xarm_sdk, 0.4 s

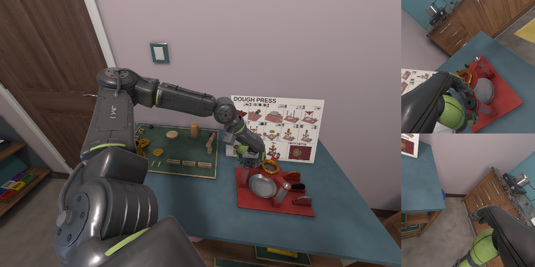R 423 -295 251, 0 0 -100, 100 0 0, 96, tips 15 -12 123, 21 106 124, 4 106 125, -13 107 122, -28 104 102. L 441 245 154, 0 0 -100, -67 74 0, 30, tips 15 -24 124, 24 -69 125, 6 -69 125, -10 -41 65, -21 -39 59. Base. Head 51 38. Camera 76 67 574, 50 61 -62, 77 -63 0
right.set_servo_cartesian([422.6, -294.8, 251.1, -179.9, -0.1, 90.0])
right.set_gripper_position(850)
right.move_thumb(15.0, -12.0, 123.1)
right.move_index(21.1, 105.6, 124.2)
right.move_middle(4.0, 106.3, 125.3)
right.move_ring(-12.5, 106.7, 121.6)
right.move_little(-28.1, 104.4, 102.2)
left.set_servo_cartesian([441.3, 244.9, 153.5, 179.8, 0.0, -137.9])
left.set_gripper_position(264)
left.move_thumb(14.9, -24.0, 124.4)
left.move_index(24.3, -68.6, 125.5)
left.move_middle(6.2, -68.9, 125.1)
left.move_ring(-10.1, -40.7, 65.4)
left.move_little(-21.2, -39.3, 59.3)
base.move(0.0, 0.0, 0.0)
head.move(50.8, 38.1)

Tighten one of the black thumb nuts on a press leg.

right.set_servo_cartesian([422.6, -294.8, 251.3, -179.9, -0.1, 90.0])
left.set_servo_cartesian([441.1, 243.0, 153.9, 179.6, 0.1, -106.0])
left.set_gripper_position(260)
left.move_thumb(15.1, -23.9, 124.4)
left.move_index(24.2, -67.9, 125.5)
left.move_middle(6.2, -69.0, 125.1)
left.move_ring(-10.1, -40.7, 65.5)
left.move_little(-21.3, -39.4, 59.1)
base.move(-0.2, 0.1, 0.0)
